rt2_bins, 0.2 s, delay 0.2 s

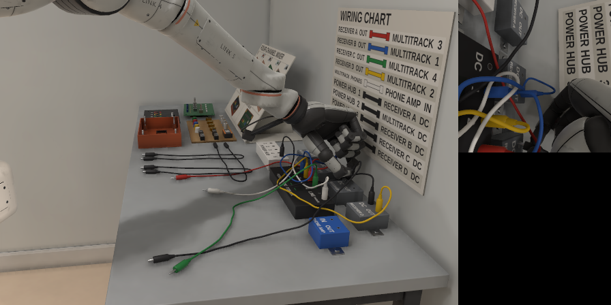R 654 656 52, 62 -27 -74, 41 91 2, 0, tips 23 54 155, 26 79 158, 10 64 88, -15 61 79, -32 59 72. Base. Camera 570 -259 422, -20 92 -34, 98 21 0

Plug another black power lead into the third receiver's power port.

0 127 128 127 128 128 128 255 128 128 128 128 128 128 128 128 128 128 128 128 128 128 128 128 128 128
